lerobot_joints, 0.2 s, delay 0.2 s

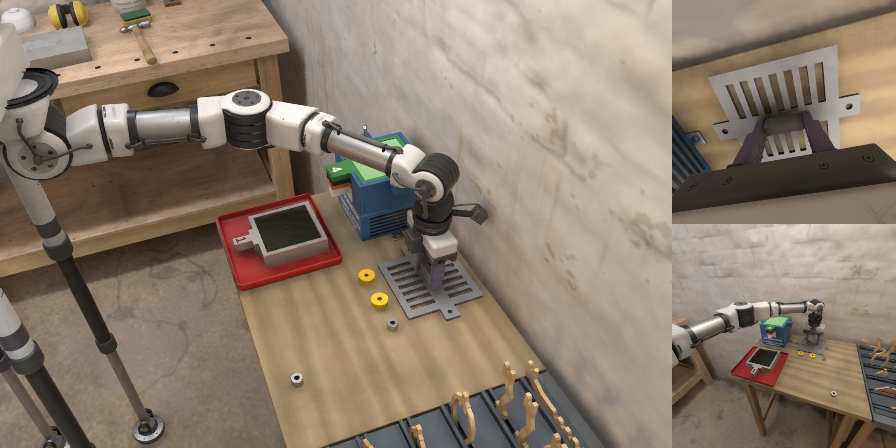R joints -11 86 94 51 -90 -85 -51, 895 -172 22, 0 0 -100, 20 -98 0, 49. Torso joints 682. Base. Camera 653 -978 865, 7 76 -65, 99 -14 -6
{"j1.pos": -10.8, "j2.pos": 86.4, "j3.pos": 93.7, "j4.pos": 50.8, "j5.pos": -89.6, "j6.pos": -85.1, "j7.pos": -51.4, "grip.pos": 45, "t1.pos": 682.4, "forward.pos": 0.0, "left.pos": 0.0, "turn_left.pos": 0.0}

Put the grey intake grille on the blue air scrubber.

{"j1.pos": -11.2, "j2.pos": 88.5, "j3.pos": 91.9, "j4.pos": 51.7, "j5.pos": -90.1, "j6.pos": -87.8, "j7.pos": -51.8, "grip.pos": 33, "t1.pos": 682.5, "forward.pos": 0.0, "left.pos": 0.0, "turn_left.pos": 0.0}
